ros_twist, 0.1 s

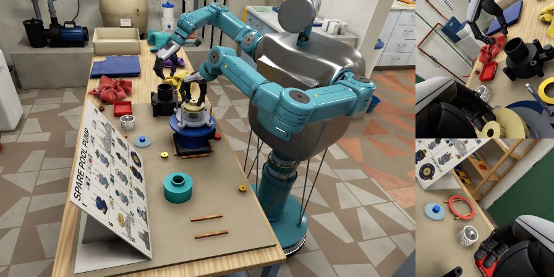R 427 -389 213, 0 0 -100, 100 0 0, 29, tips 15 25 124, 24 69 126, 7 69 125. L 452 -132 221, 0 -1 -100, -42 91 -2, 29, tips 15 -23 124, 25 -67 126, 6 -67 125. Base. Camera 954 649 735, -48 -65 -59, -83 55 7

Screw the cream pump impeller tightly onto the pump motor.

right_twist: {linear: {x: 0.000, y: 0.000, z: 0.000}, angular: {x: 0.00, y: 0.00, z: 0.00}}
right_gripper: {position: 0.029}
right_thumb: {thumb_x: 0.000, thumb_y: 0.000, thumb_z: 0.000}
right_index: {index_x: 0.000, index_y: 0.000, index_z: 0.000}
right_middle: {middle_x: 0.000, middle_y: 0.000, middle_z: 0.000}
left_twist: {linear: {x: 0.000, y: 0.000, z: 0.000}, angular: {x: 0.00, y: 0.00, z: 0.00}}
left_gripper: {position: 0.038}
left_thumb: {thumb_x: -0.001, thumb_y: 0.010, thumb_z: 0.009}
left_index: {index_x: 0.000, index_y: 0.000, index_z: 0.000}
left_middle: {middle_x: 0.000, middle_y: 0.000, middle_z: 0.000}
cmd_vel: {linear: {x: 0.000, y: 0.000}, angular: {z: 0.00}}
